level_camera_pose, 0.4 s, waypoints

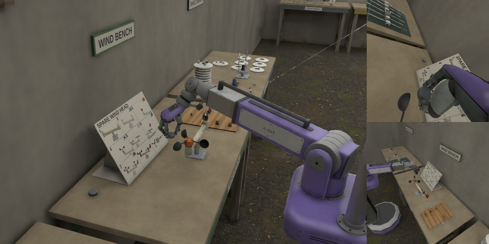R -40 730 1377, -1 100 7, -92 1 -40, 28, tips 14 24 122, 24 66 123, 6 67 122, -8 28 65, -17 31 57. Base. Camera 938, 1 44 90, 100 -2 0
R490683594499600507408501460028t500500500i500500500m500500500r500500500l500500500 B500500500

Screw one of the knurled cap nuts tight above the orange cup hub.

R507684604499600507412502452013t503520494i498490498m500493498r500500499l501500501
